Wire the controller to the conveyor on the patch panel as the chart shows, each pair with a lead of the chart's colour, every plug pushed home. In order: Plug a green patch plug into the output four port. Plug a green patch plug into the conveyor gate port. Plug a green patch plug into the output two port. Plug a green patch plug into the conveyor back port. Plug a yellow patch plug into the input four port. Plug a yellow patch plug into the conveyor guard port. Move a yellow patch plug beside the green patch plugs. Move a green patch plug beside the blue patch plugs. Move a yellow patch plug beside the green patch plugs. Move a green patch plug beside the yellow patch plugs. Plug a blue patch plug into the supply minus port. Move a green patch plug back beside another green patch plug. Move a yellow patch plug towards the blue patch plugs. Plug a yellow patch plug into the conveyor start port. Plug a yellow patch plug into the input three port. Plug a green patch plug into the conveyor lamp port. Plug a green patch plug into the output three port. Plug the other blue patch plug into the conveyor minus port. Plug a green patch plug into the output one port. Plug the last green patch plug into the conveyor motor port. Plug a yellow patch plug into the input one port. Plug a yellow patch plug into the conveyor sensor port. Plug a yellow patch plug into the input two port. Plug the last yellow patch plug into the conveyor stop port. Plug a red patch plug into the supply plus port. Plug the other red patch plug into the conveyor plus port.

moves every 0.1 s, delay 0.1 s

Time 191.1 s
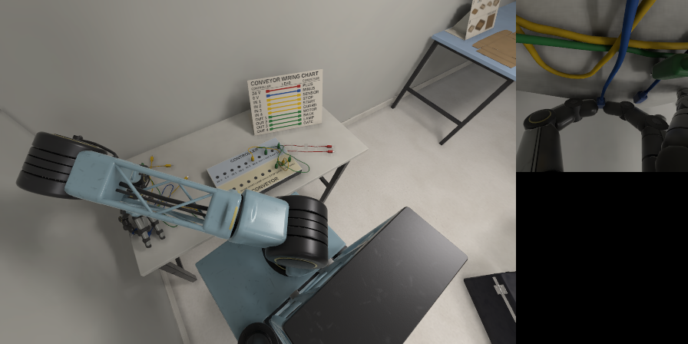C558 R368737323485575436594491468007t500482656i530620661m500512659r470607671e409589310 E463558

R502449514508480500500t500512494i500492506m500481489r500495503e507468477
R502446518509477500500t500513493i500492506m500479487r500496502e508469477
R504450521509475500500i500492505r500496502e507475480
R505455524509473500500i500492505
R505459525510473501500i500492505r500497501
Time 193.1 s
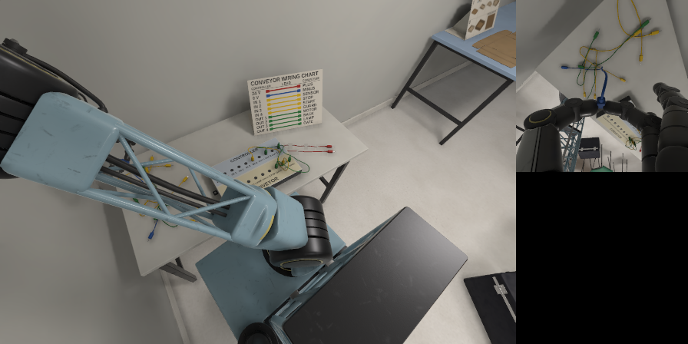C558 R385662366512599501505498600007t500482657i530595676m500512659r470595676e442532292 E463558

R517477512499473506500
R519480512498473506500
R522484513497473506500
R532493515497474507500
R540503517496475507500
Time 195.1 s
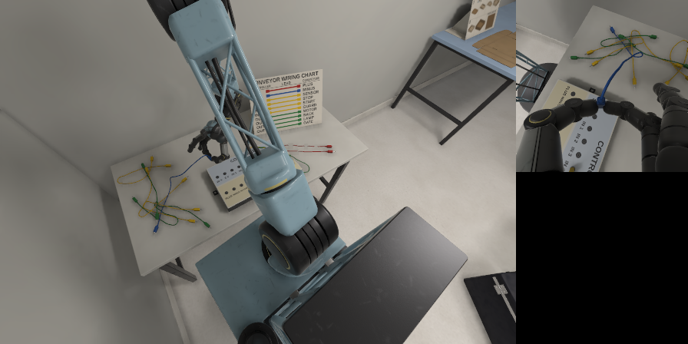C558 R456696390463580454422500562007t500482657i530595676m500512659r470595676e475540365 E463558

R520548505490500509500e511554556
R512546503492500507500e506552545
R505540502494500504500
R503526501497501502500
R501512500499501501500
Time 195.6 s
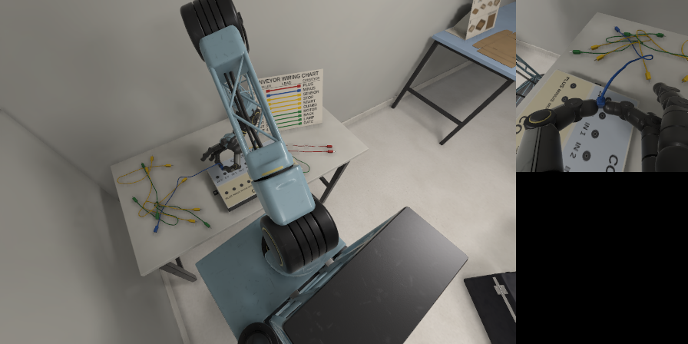C558 R462717391455569443422500562007t500482657i530595676m500512659r470595676e479563386 E463558

Rt500512493i500499501m500482489r500499500
Rt500509495i500498501m500487493r500498501
Rt500506497i500496502m500492496r500497501
Ri500498501r500499501
Ri500500501
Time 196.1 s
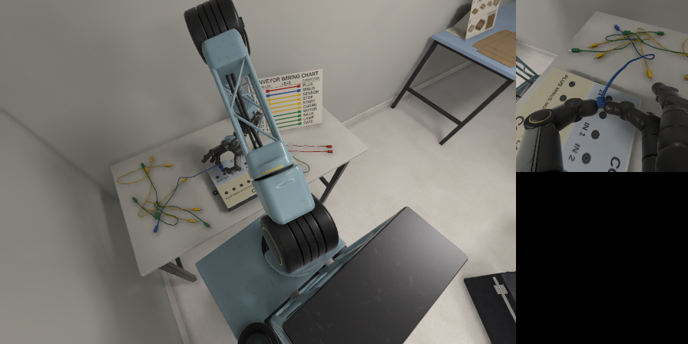C558 R462718391454569443422500563007t500482657i530592677m500512660r470592677e479564387 E463558

Ri500501500r500501500
R500501501
R500502503
R500504504
R501504504
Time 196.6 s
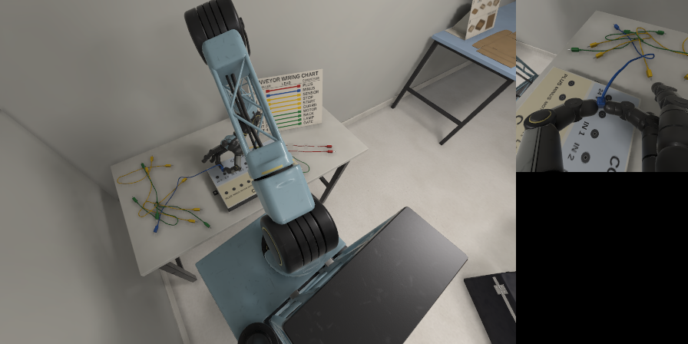C558 R462719392454569443422500563008t500482657i530593677m500512660r470593677e479565387 E463558

R501504504
R501503504
R500504504
R500504504
R500504504
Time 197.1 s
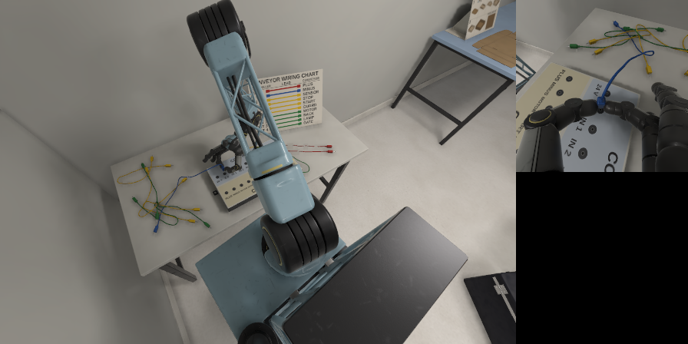C558 R462721394454569443422500563008t500482657i530593677m500512660r470593677e480567389 E463558

R500505502
R500505500
R500504499
R500503500
R500503500
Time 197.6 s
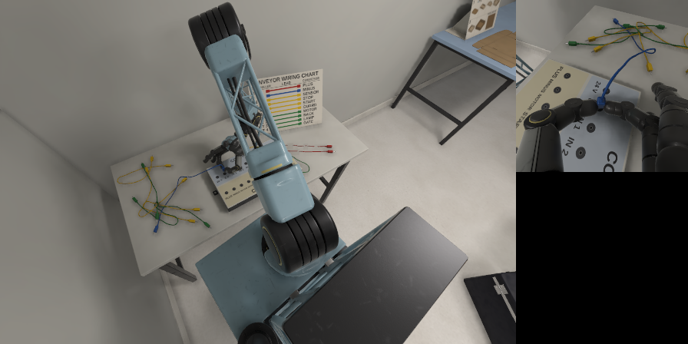C558 R462723395454569443422500563008t500482657i530593677m500512660r470593677e480569390 E463558

R500503500
R500503500
R500503500
R500502500
R500502500
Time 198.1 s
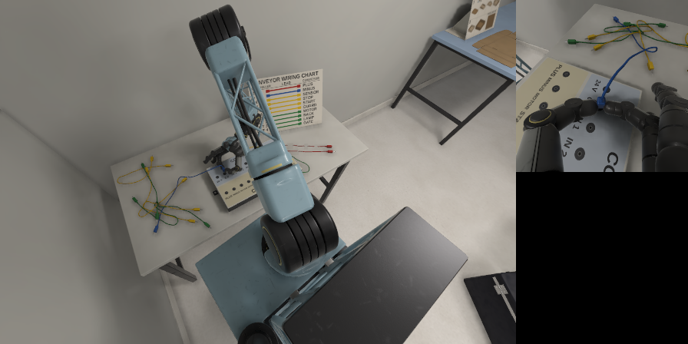C558 R462725395454569443422500563008t500482657i530593677m500512660r470593677e480570391 E463558

R500503500
R500503499
R500503499
R501503499
R501504500
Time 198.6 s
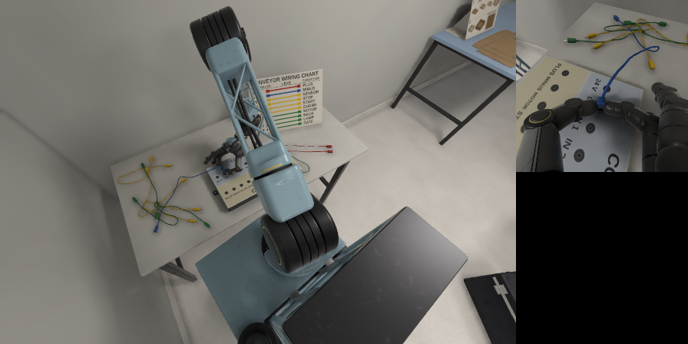C558 R462726395454569443422500563008t500482657i530593677m500512660r470593677e480572391 E463558

R500503500
R500502499500499500500i500501499m500490495r500501499
Rt500508496m500488494
Rt500510495m500485492
Rt500511494m500483491
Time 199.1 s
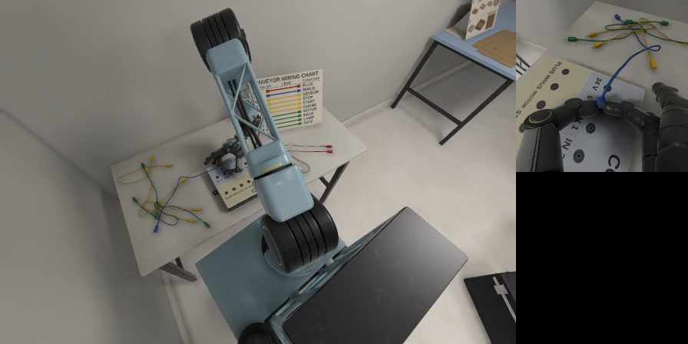C558 R462727394455569443422500562007t500482656i530594676m500512660r470594676e480572392 E463558

R500500500t500512493m500481489r500501500
R500502500t500513493m500479488
R500504500t500514492m500478487e497504501
R500507500t500513493m500480489r500499500e497506502
R500508500t500514492m500478488e497507502
R500509500
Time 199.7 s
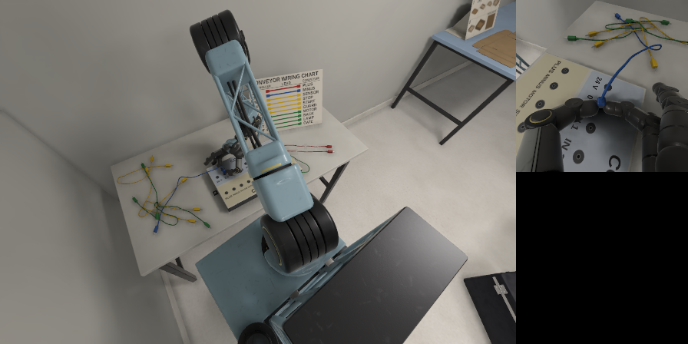C558 R462728395455569443422500562007t500483656i530594676m500512659r470594676e479574392 E463558

R499510500
R499509500
Rt500513493m500477486
hold
hold
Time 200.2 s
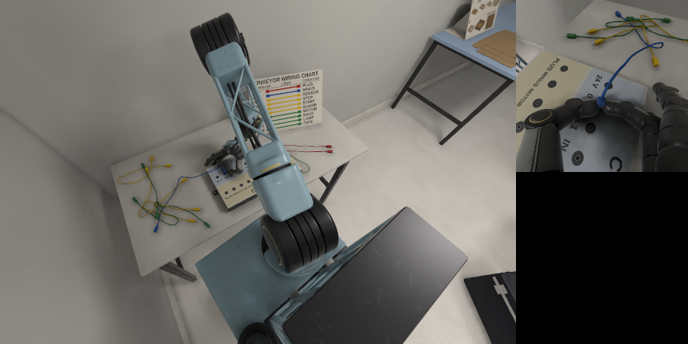C558 R462730395455569443422500562007t500482656i530594676m500512659r470594676e478575393 E463558

R500503500t500507497m500488494
R500500500t500501500m500499500
Rt500499500m500500501
Rm500501500
Rt500499500
R499500500t500499500i500502499m500501500r500502499
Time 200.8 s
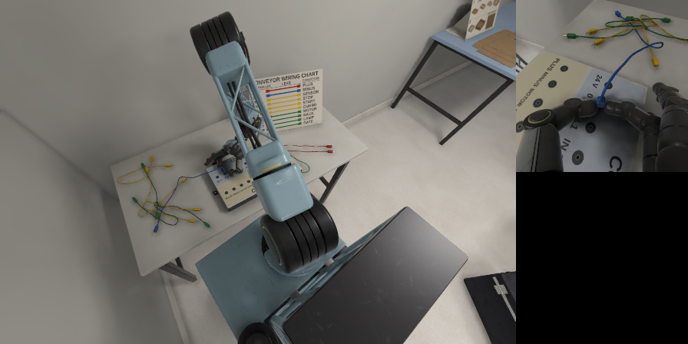C558 R462729394455569443422500562010t500481657i530594676m500514660r470594676e479575392 E463558

Rt500495500i500504498m500505499r500504498
Rt500494501i500515492m500508500r500517491
Rt500494501i500517491m500506500r500520489
R501498500t500498501i500520487m500502501
R504488504t500496501i500516489m500502500r500513491
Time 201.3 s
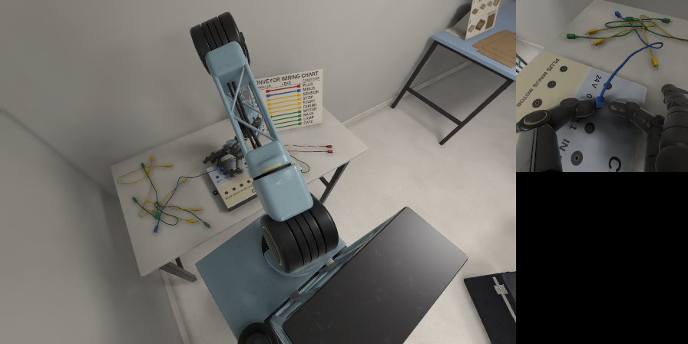C558 R462729394455569443422500562022t500475657i530612667m500520660r470613666e479574392 E463558

R506475508500501500500t500498501i500511491r500510492
R505457509501502500500t500500501i500507495m500502500r500509493e506465484
R501447505502505498500t500502500i500504497e503453474
R487451493504512495500e498445463
R473464480506518493500e492446455
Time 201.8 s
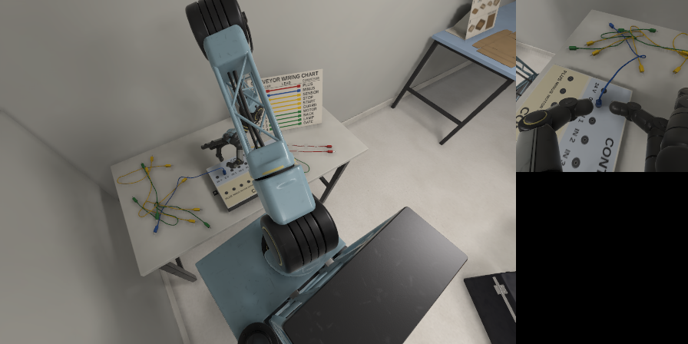C558 R462709397452572450428500569024t500475658i530625657m500522660r470624657e481555382 E463558

R466479471507521491500t500501500e487452452
R464489469507522490500e485459452
R465495470507523489500e484466454
R466498470506524489500r500500499e482471454
R467499470505524488500
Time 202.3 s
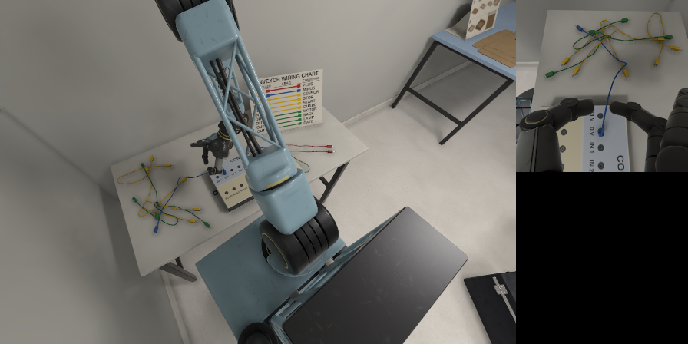C558 R444703382452585480462500592023t500476658i530624657m500522660r470624658e473535358 E463558

R467500470504523487500r500501499
R467500470503523487500
R468500471502523487500
R474499477501518489500
R480499483500513492500
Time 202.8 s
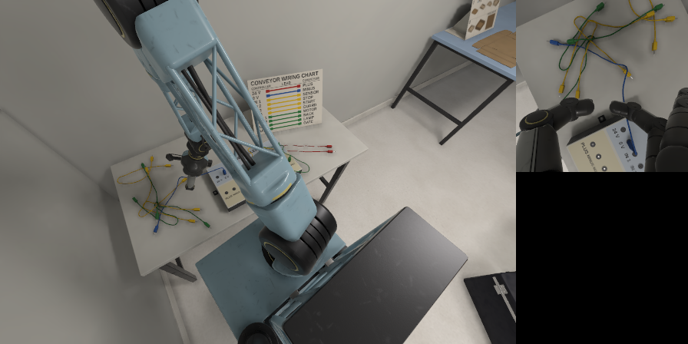C558 R429703368468595500501501600023t500476658i530624657m500522660r470625657e464527337 E463558

R484500487500511494500e497497489
R485500488500511494500e494498488
R485500488499510494500e486500481
R485500489499509495500e480502473
R487500489499508495500e478504469
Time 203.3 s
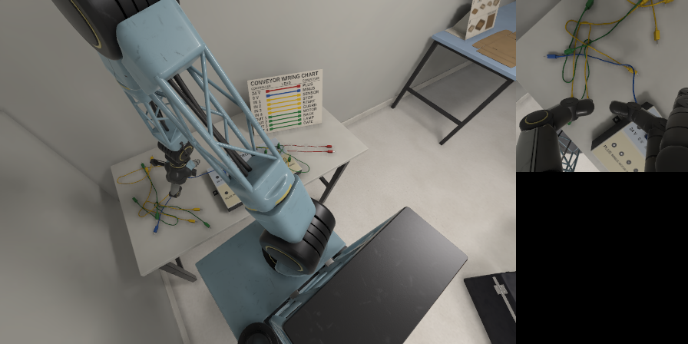C558 R421703362478597504520501598023t500476658i530624657m500522660r470625657e459527327 E463558

R488500490499509495500e477505466
R488500490499509495500e476506465
R488501489499509495500e475508462
R486500488498510494500e474510460
R485500487498512494500e475512460
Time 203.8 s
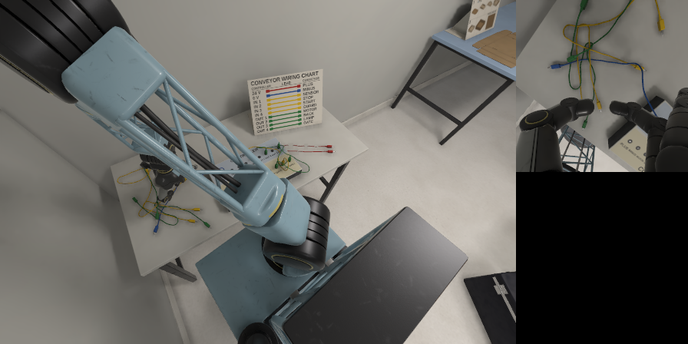C558 R414703356487599504536501593023t500476658i530624657m500522660r470625657e446530309 E463558

R484500487498512494500e478513463
R483502486497513493500e478516465
R479504483495516492500e473523462
R474507478494519491500e470529462
R470515475493521490500e467537468
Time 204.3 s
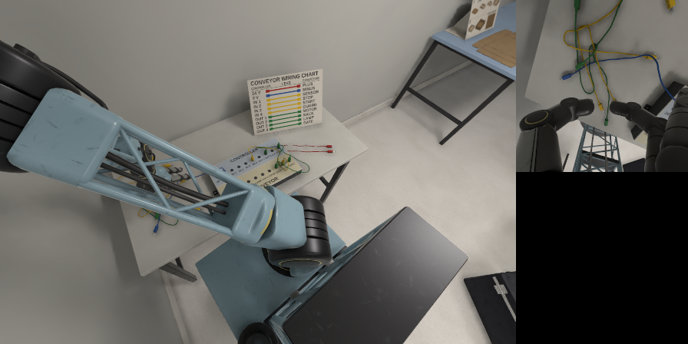C558 R404704347501600498560501580023t500476658i530624657m500522660r470625657e434540290 E463558

R469525475492522491500e465543479
R473540479493519493500
R479552483494513496500
R488551490497506498500
R495540497
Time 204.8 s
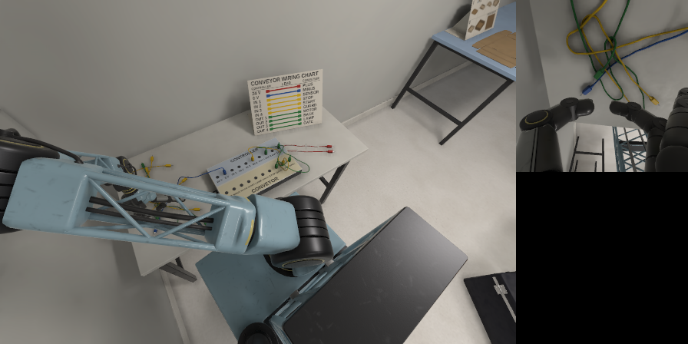C558 R392725337511598487580499560023t500476658i530624657m500522660r470625657e417563285 E463558

R499523499
R501509500
R501501501500501501500
hold
hold
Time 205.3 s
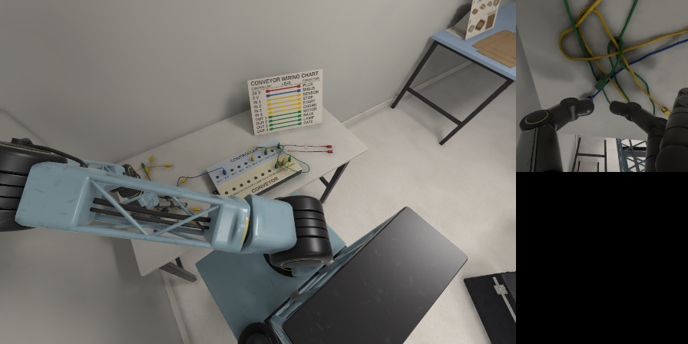C558 R392731337510599486581500559023t500476658i530624657m500522660r470625657e415567288 E463558

R493506510501515497500
R487512518503529494500e486530493
R488516515503531494500e486531493
R495516505502525497500e491522497
R500512501501515499500
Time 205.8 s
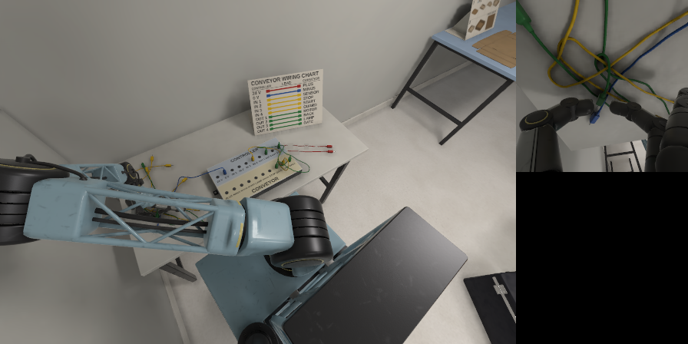C558 R388737342512598485597492524023t500476658i530624657m500522660r470625657e410578286 E463558

R499509500500506500500
R493504499500504501500
R490502498500506502500
R489500498500508503500
R489500498499510503500
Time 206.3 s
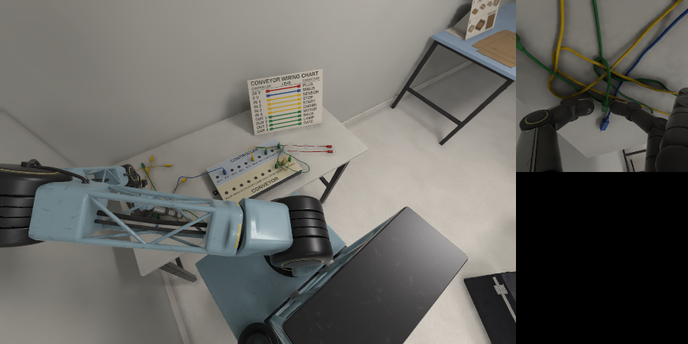C558 R384739341508598484599494511023t500476658i530624657m500522660r470625657e409580286 E463558

R492500498
hold
hold
hold
hold
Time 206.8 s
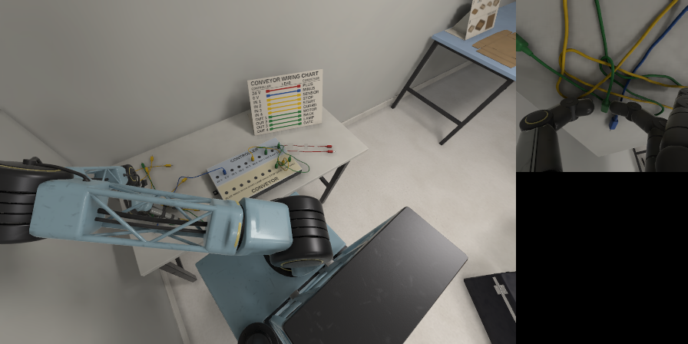C558 R382739340505598483600495505023t500476658i530624657m500522660r470625657e409580287 E463558

hold
R503500500
R506500500t500502500m500498500
R505501500t500505500m500495500
hold
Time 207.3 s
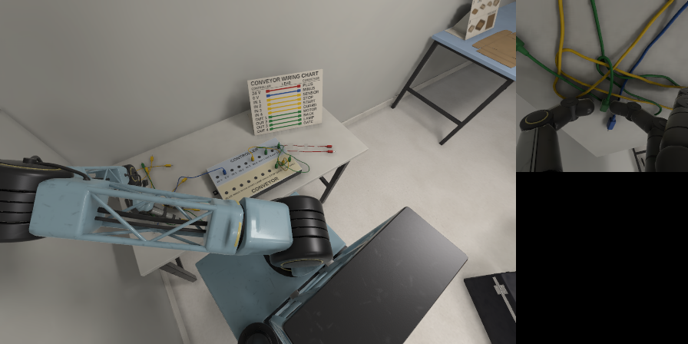C558 R384739340505598483600496506020t500477658i530624657m500521660r470625657e409580288 E463558

Rt500504500m500495500
Rt500503500m500495500
Rt500503500m500495500
Rt500503500m500499500
Rt500503498i500499501m500493496r500497503
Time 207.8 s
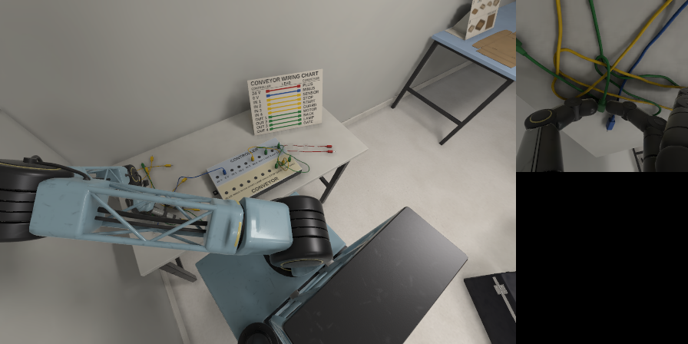C558 R384739340505598483600495505011t500481658i530624657m500515661r470625657e409580288 E463558

Rt500508494i500495504m500484490r500493506
Rt500512492i500491507m500477485r500493506
Ri500492507m500479486r500492506
Rt500512494i500492506m500478487r500492506
Ri500492506r500492506
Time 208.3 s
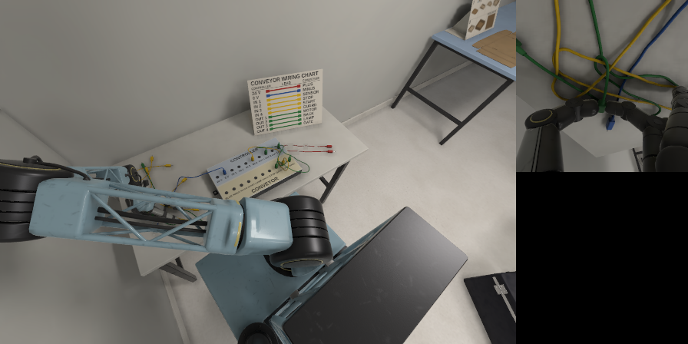C558 R384739340506598483600495505007t500483656i530618663m500514659r470615664e409580288 E463558

Rt500512494i500492506r500492505
Rt500513494i500492505m500477486r500492505
Ri500492505r500492505
R500501500500500501500t500513493i500492505r500492505
Rt500513493i500492505r500492504
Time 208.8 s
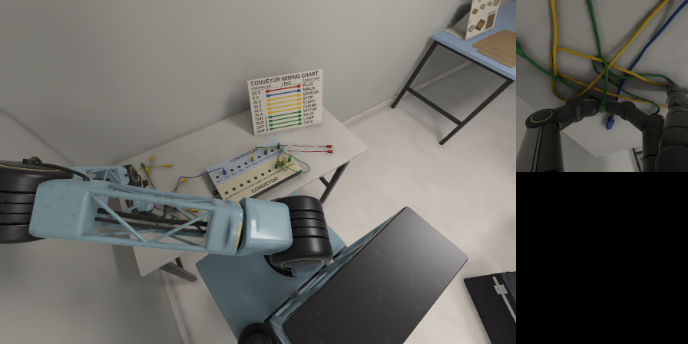C558 R384739341506598483600495505007t500484657i530612667m500514660r470604672e409580287 E463558

hold
hold
Ri500492505m500476485r500496501
hold
R500499500500499501500
R500493501502496498500
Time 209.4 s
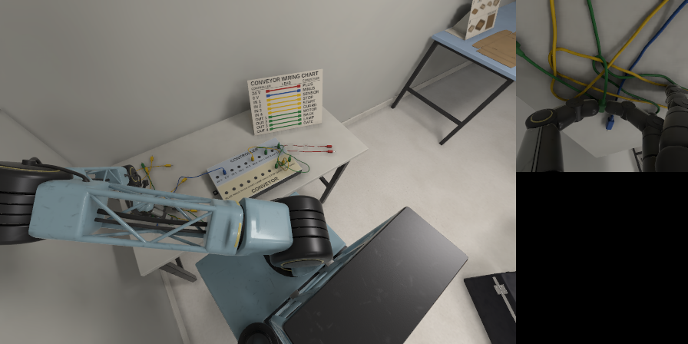C558 R384739340506598483600495505007t500484657i530610668m500514660r470595676e409580287 E463558

R501486502504492495500i500492505
R502479503506485492500i500493504
R503475505508479490500e502502462
R505479507508475491500e502504464
R507485508507474493500i500497501
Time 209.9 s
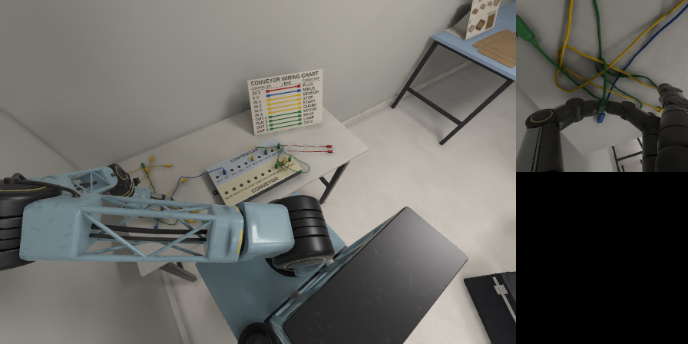C558 R385730342520598496594482528007t500484657i530600674m500514660r470594676e410580272 E463558

R509490511507473494500
R509492511507473495500i500497501
R509493510507472496500i500496501
R509492510507472497500
R509492511507472497500
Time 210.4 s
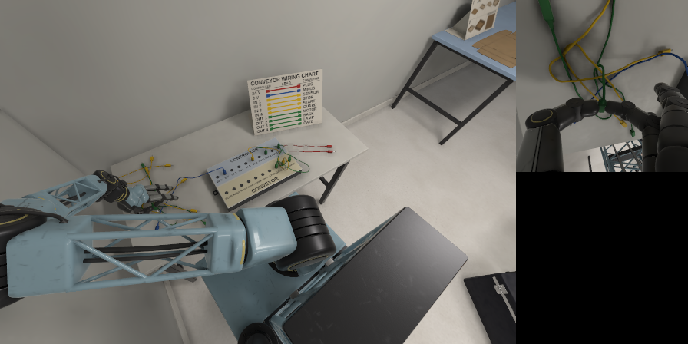C558 R390725348525595519569469566007t500484657i530595676m500514660r470594676e413577263 E463558

R508493511506472498500
R507495511506472499500
R505495511505472500500
R503496510504472500500
R500497511502472501500
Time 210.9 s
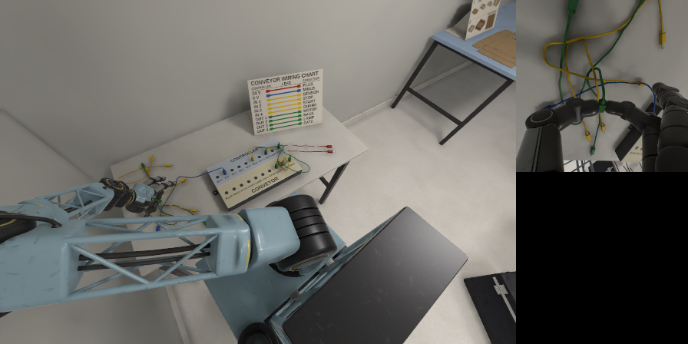C558 R392722354512592538528460587007t500484657i530594676m500514660r470594676e417568263 E463558

R499498511501472501500
R498498511500472501500
R497499510499472500500
R496499511499472500500
R496500511499472501500
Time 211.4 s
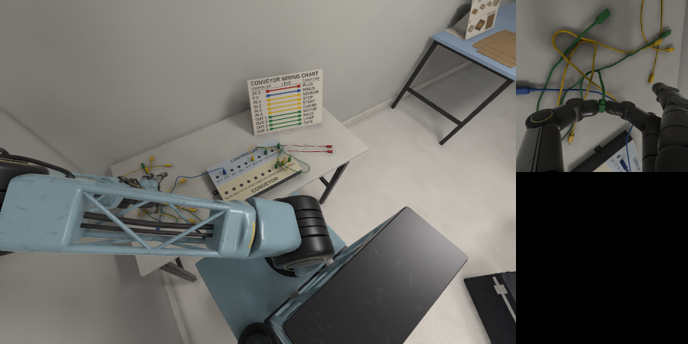C558 R391722360492591540481459589007t500484657i530594676m500514660r470594676e421556285 E463558

R496499511498472501500
R495499511498472500500
R495499511498473500500
R495500509498474500500
R495500510498474500500
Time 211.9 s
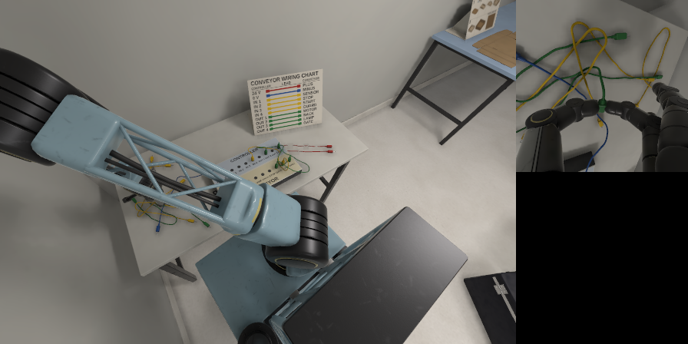C558 R388722365475592530440461570007t500484657i530594676m500514660r470594676e430549313 E463558

R495501510498474499500
R494502508498475499500
R492503507497476498500
R492503506497477498500
R491503506498478498500
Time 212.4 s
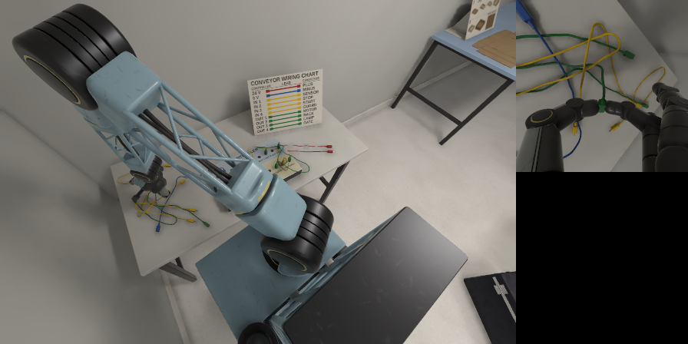C558 R384723368468593515414464537007t500484657i530594676m500514660r470594676e441549340 E463558

R490504505498478497500
R488504505498477497500
R488505506499476496500
R487505506499474496500
R486505504499472496500e528532552
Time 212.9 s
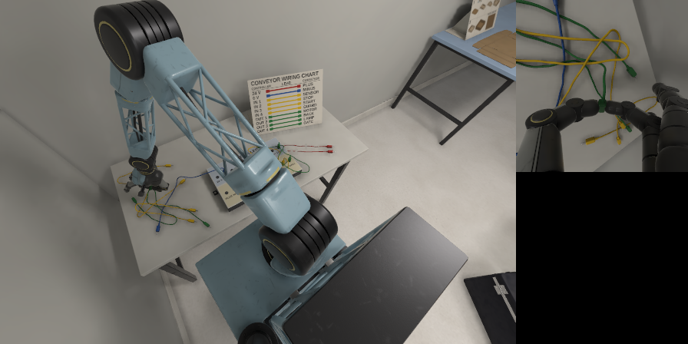C558 R378725370471596501404471498007t500484657i530594676m500514660r470594676e453558365 E463558

R486506506500472496500e522534544
R485507504500473496500
R484509503501473496500
R483514503501473497500
R481520501501473498500
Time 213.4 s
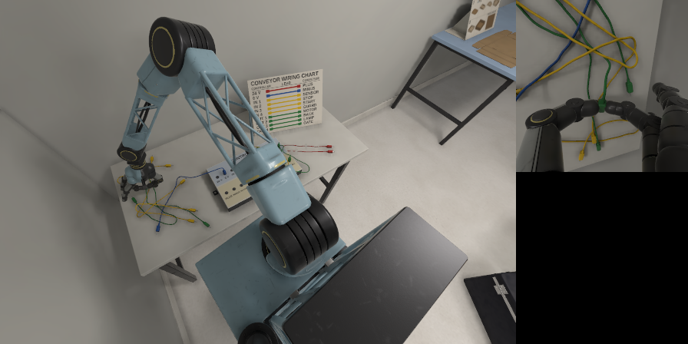C558 R370729372481598490416478451007t500484657i530594676m500514660r470594676e460576382 E463558

R482522500502476498500
R485519500502482499500
R490512499501488500500
hold
hold
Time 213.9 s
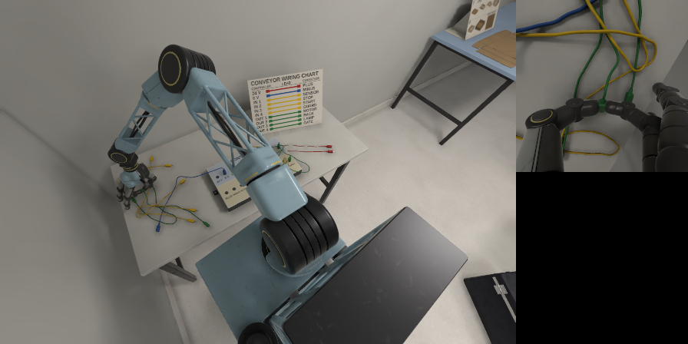C558 R363738372488598486437482425007t500484657i530594676m500514660r470594676e456590386 E463558

hold
hold
hold
R497503503501500499500
R494506506501500498500
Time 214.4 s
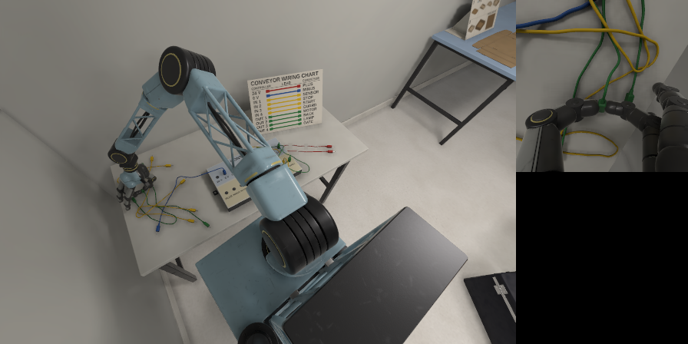C558 R363738372488598487436482425007t500484657i530594676m500514660r470594676e455591385 E463558

R495505505
R498502502
hold
hold
hold
